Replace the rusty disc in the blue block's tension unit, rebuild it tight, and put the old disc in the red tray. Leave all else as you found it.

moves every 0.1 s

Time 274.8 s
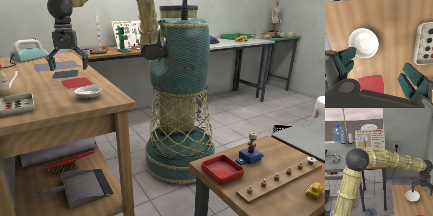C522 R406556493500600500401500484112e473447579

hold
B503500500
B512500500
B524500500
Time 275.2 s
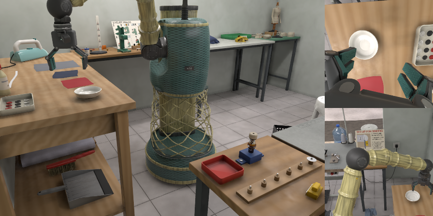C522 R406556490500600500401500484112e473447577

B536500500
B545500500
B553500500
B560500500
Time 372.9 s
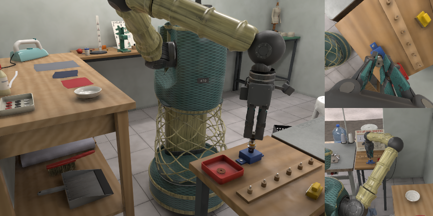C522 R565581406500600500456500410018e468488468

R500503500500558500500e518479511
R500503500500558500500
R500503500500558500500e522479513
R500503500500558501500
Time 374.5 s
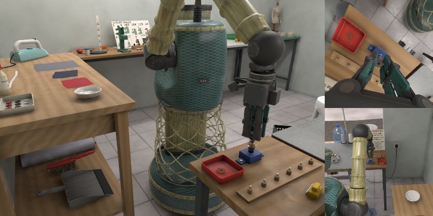C522 R565582406501600500573500569018e521459497

R500498500500538501500
R500497500500517501500
R500496500
hold
hold
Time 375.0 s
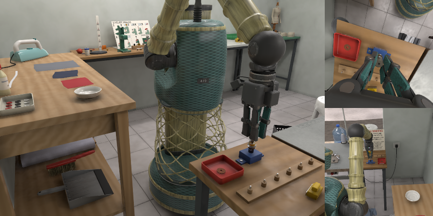C522 R565582406500600500587500549018e528459500

R500496500500499500522
hold
R500497501
hold
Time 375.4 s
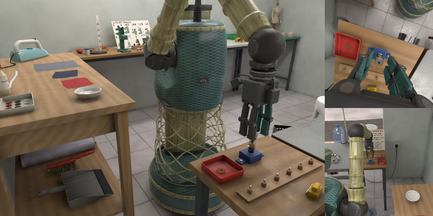C522 R565581406500600500587500550040e527458500

R500501500500496500500
R500502500500478500500
R500503500500459500500
R499503500500448500500e462503482
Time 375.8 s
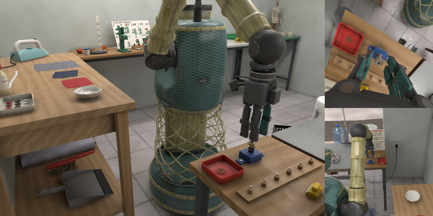C522 R566582406500600500567500575040e522459497

R499501500500443500500
R500500500500441500500e458508480
R501500501500441500500
R500501500500441500500e460514479
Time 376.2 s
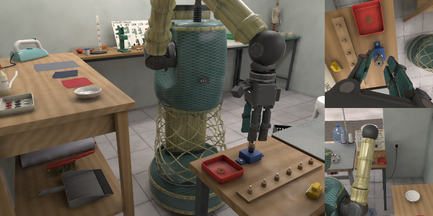C522 R565582406500600500485500599040e504462489

R500500500500441500500
R500500500501441500500e463518479
R501500500501441500500
R500500500500441500500e467521481
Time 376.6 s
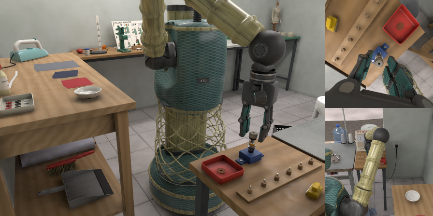C522 R565582406500600500414500550040e488469481

R500500501500441500500
R500500500500442500500e473523484
R501501500500443500500
R500501500501444500500e478523485
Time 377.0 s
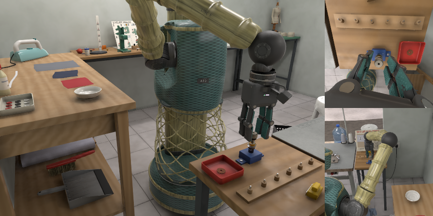C522 R565582406500600499406500466040e477479474

R500499500501444500500
R500500500500444500500e481523487
R501501501500444500500
R500500501501445500500e485522489
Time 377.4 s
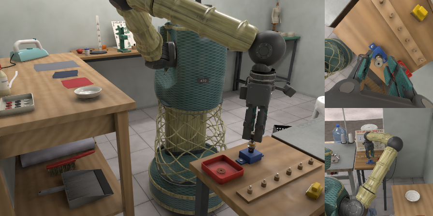C522 R565582406500600500464500407040e468488468

R501499500501446500500
R500500500500446499500e488521491
R501501501500446499500
R500500500500446500500e490519492
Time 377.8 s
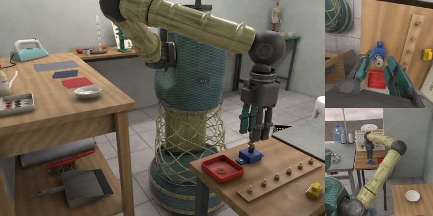C522 R565581406500600500543500410040e463497464

R501500500500446500500
R501500500500446500500e492518493
R500500500500446500500
R500500500501447500500e494517494
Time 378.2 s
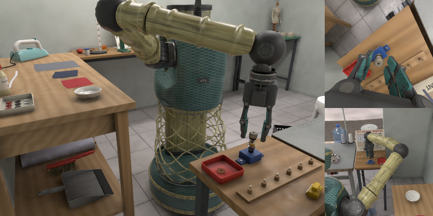C522 R565581406500600500595500470040e460504461

R500499501500448500500
R500500501500448500500e495515495
R500499500500449500500
R501501499501451500469e497515495
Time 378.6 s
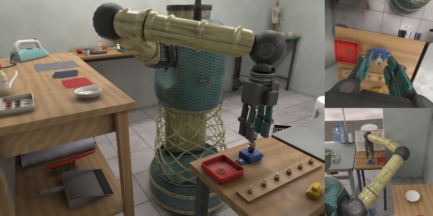C522 R565581406500600500589500546040e458511459

R501500500500466500500
R501500501500485500500
hold
R500500500500501500500
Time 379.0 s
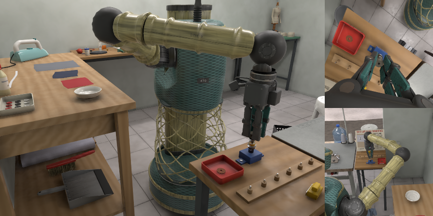C522 R565581406500600500570500571018e457513458

R500500500500516500500
R500500500500535500500e502492503
R500500500500546500500
R500500500500550500500e503488504
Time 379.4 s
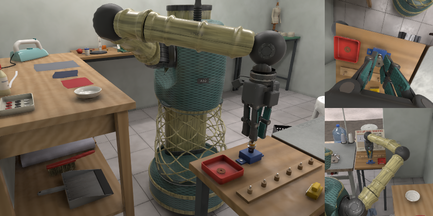C522 R565581406500600500594500534018e458510460

R500500500500552500500
R500500500500553500500e505486505
R500500500500554500500
R500500500500554501500e507484506
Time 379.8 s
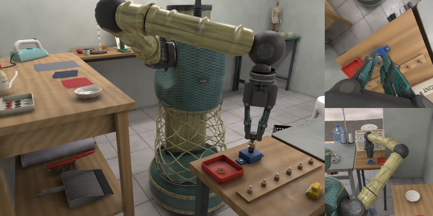C522 R565581406501600500590500457018e460503462

R500500500500554501500
R501500500500554501500e508483507
R500500500500554501500
R500500500500553501500e511481508
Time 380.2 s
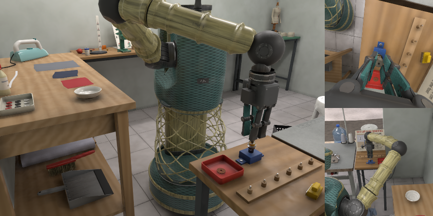C522 R565581406501600500531500405018e463496465

R500500500500553501500
R500500500500554501500e513481508
R500500500500554501500
R500500500500554501500e517480510
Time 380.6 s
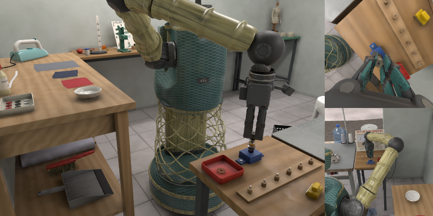C522 R565581406501600500453500412018e468487469

R500500500500556501500
R501500500500557501500e521478512
R500500500500556501500
R500500500500556500500
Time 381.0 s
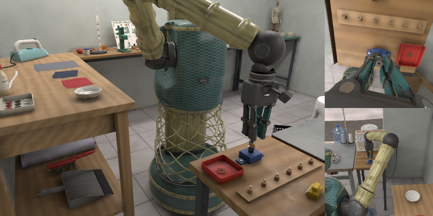C522 R565582406500600500403500477018e477478474

R500500500500558500500e526479515
R500500500500559501500
R500500500500559501500e531480517
R500500500500559501500
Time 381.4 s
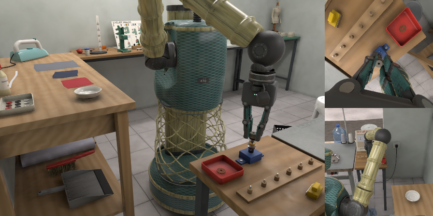C522 R565582406500600500420500561018e489469481

R500500500500559501500e536482519
R500500500500559501500
R500500500500559501500e540486520
R500500500500559501500
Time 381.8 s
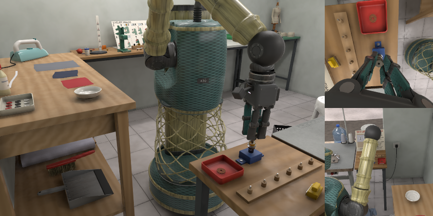C522 R565582406501600500497500600018e504462489

R500500500500559501500e543491520
R500500500500558501500
R500500500500554501500e541497518
R500500500500544501500
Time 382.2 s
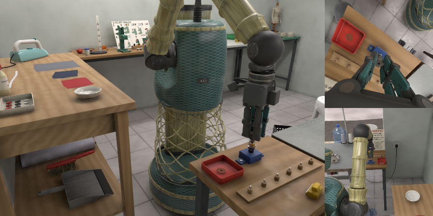C522 R565582406501600500574499567018e521459497

R500500500500524501500
R500500500500508501500
hold
hold
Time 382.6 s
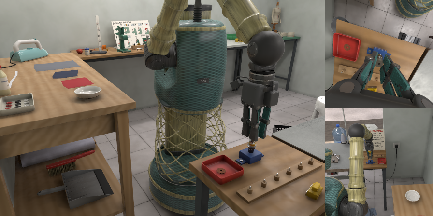C522 R565582406501600500587500549018e527459500

R500500500500499501522
hold
hold
hold
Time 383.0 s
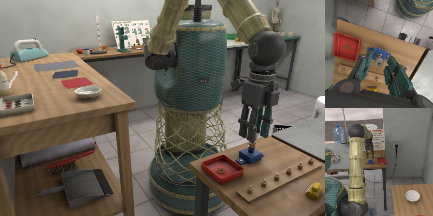C522 R565582406500600500587500550040e527459500

R500500500500494500500
R500500500501476500500
R500500500501458500500e467501485
R500500500500447500500
